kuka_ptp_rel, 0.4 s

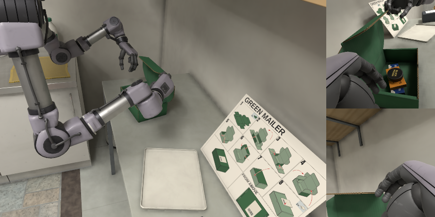R joints -5 17 116 82 -44 -12, 486 -136 224, 23 86 -45, 85 5 52, 36, tips 15 21 125, 23 72 125, 5 71 125, -11 40 66, -27 38 59. L joints 16 8 102 55 -101 -30, 465 164 149, -27 -27 -92, -57 82 -7, 36, tips 15 -21 124, 23 -72 125, 5 -72 125, -11 -40 66, -27 -37 59. Torso joints 596. Base. Camera 51 -904 722, 43 69 -59, 87 -49 7

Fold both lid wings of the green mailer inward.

R: PTP_REL {A1 3.88, A2 5.42, A3 -3.89, A4 0.53, A5 -4.42, A6 9.20}
R: GRIP(35.2)
L: PTP_REL {A1 1.62, A2 5.67, A3 -4.24, A4 8.74, A5 5.35, A6 13.75}
L: GRIP(36.3)
